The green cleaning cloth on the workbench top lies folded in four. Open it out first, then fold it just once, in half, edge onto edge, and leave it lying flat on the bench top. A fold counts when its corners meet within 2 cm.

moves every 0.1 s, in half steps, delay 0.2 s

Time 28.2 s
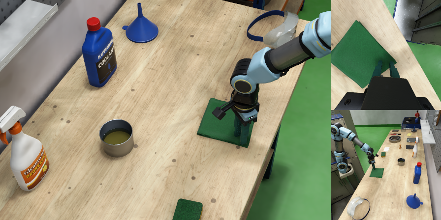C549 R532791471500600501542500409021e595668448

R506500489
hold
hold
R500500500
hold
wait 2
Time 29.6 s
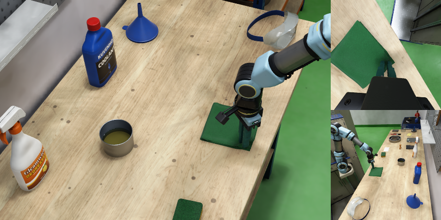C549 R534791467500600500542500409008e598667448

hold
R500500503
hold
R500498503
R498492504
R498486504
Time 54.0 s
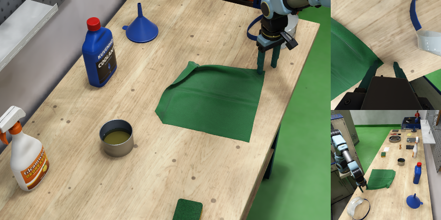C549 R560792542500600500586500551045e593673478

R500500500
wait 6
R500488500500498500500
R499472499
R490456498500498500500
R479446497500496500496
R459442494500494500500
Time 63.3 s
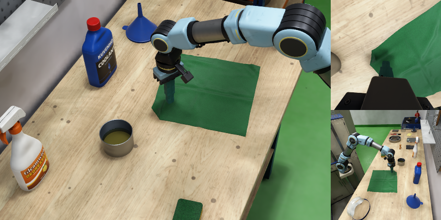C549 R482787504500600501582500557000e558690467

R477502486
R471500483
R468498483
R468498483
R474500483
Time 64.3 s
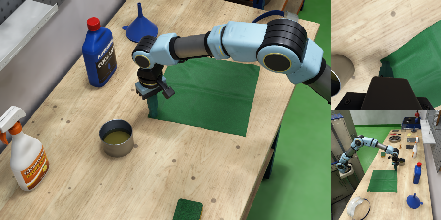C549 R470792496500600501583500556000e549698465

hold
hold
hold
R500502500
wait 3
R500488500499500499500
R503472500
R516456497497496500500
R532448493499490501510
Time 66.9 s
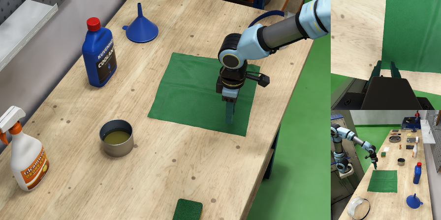C549 R526781482500600500528500596025e597667457

hold
hold
hold
R511518503
R522538507
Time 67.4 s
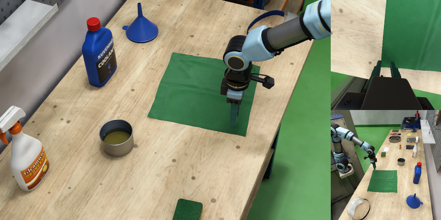C549 R528781481500600500527500596025e598667457

R518544505
R508538503
R504522502
R501506501
hold
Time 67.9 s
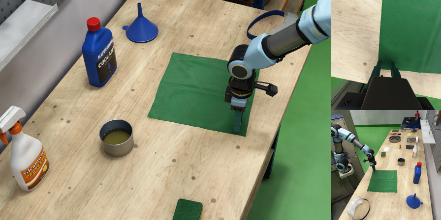C549 R531791482500600499527500596025e595668458

R500500500501500499500
hold
hold
hold
R500502500
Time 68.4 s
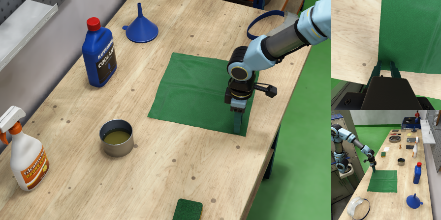C549 R531791482501600500527500596025e595668458

R500508500
R501510499
R503510500
R500500500
hold
hold
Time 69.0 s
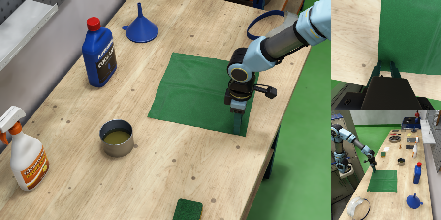C549 R531792482500600500527500596025e594669458

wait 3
R503500500
R501502501500500500492
R503502503
R503502503500500500490
R501502504
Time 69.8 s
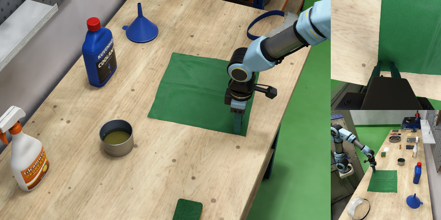C549 R531792482501600500527500596020e594669458

R503502506500500500495
R503502506500500500495
hold
R503502503
R503502506
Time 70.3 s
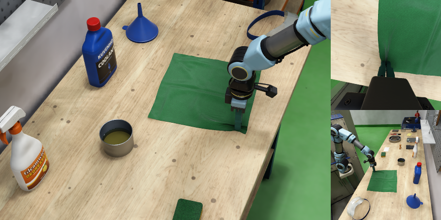C549 R532792483500600500527500596002e594669458

hold
R501500504
R503494503
R503488503
R503482506
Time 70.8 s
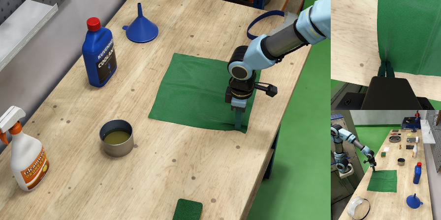C549 R532792484500600500527500596002e594669459

R502480509
R501486507
hold
hold
R500474506
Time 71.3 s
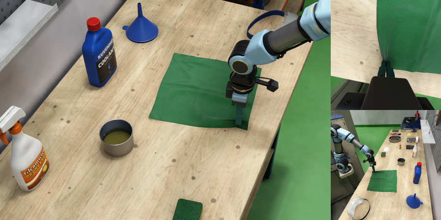C549 R532789485501600500527500596002e596668458

R499446514501500501500
R501432526
R505430536
R509434549
R512440559
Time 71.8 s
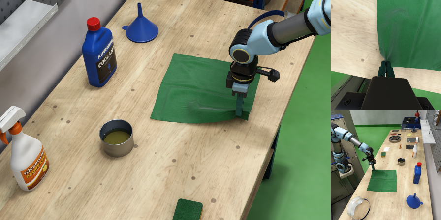C549 R532779488500600501527500596002e601666457

R516456569
R520470576
R523486579
R524500581
R526518576
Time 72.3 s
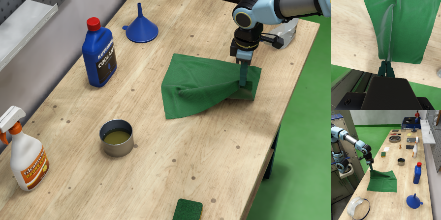C549 R536766505500600500527500596002e605666459

R527530572
R526542565
R523550555
R519552539
R516546526
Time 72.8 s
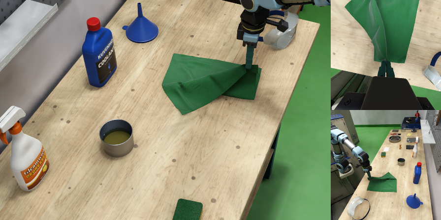C549 R543771525500600500527500596002e599668466

R511528515
R503510506
hold
R500500500
hold
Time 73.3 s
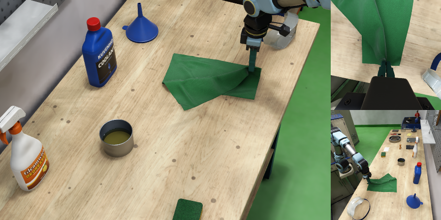C549 R546781532500600500527500596002e595671472

hold
R507512507499500501500
R512524516
R512530516
R509530510500502500500
R505526506
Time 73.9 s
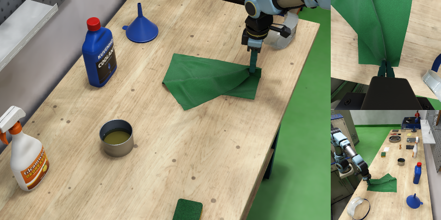C549 R548785534500600500527500596002e593671474

R504520504501500501513
R503512503
R503504506500500500513
R501496507
R503494506
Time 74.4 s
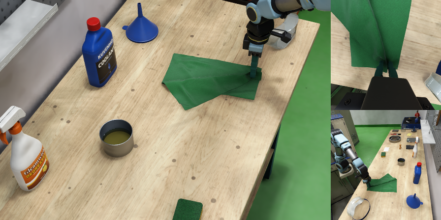C549 R549790536499600500528500596018e591673476

R503496503
hold
hold
R501484504500502500500
R501470504
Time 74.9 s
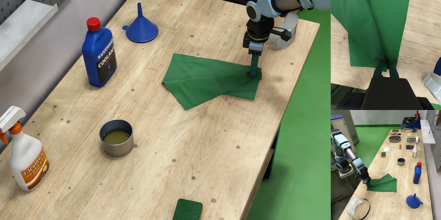C549 R549790537499600500528500596018e591673477

R493458498
R478452488501500499503
R460450474
R444456462500500500505
R432468454
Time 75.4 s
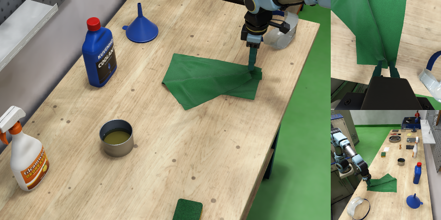C549 R546780535500600501529499596021e593672474

R423476451499500499505
R421484448
R419490446500500500505
R421496448
R421502448499500501504
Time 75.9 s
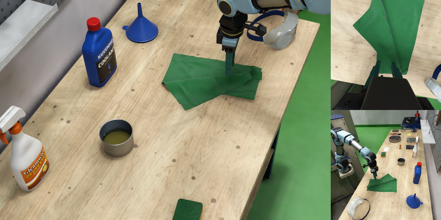C549 R526774523501600500529500596035e589672470

R421508448
R422510449
R427512452
R434516457
R447520465
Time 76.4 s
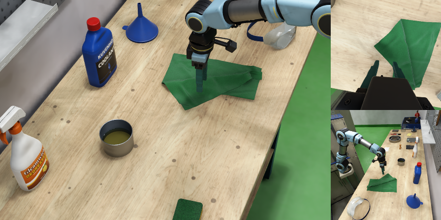C549 R506775510500600500529500596040e578676468

R459522472
R475514485
R489506494
hold
hold
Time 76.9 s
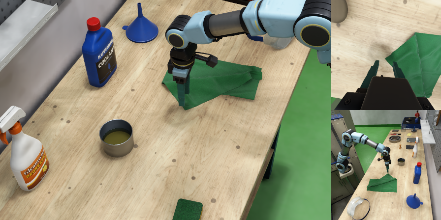C549 R493780501500600500529500596040e568682466

hold
R510508518500502500489
R518520532501504501486
R519530536501506501500
R515534532500508500500
R512536522
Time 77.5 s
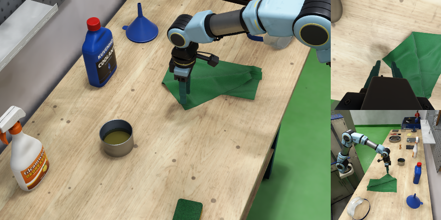C549 R494782505500600500530500595026e568682468

R507534510
R503520503
hold
hold
hold
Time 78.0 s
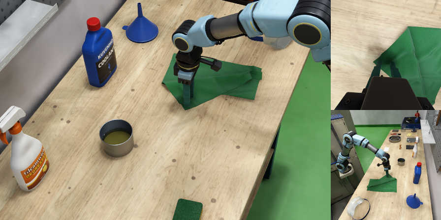C549 R497791510500600500533500594026e566684471

R503502500
R501508501
R500510500
R500510500
R500498500
hold
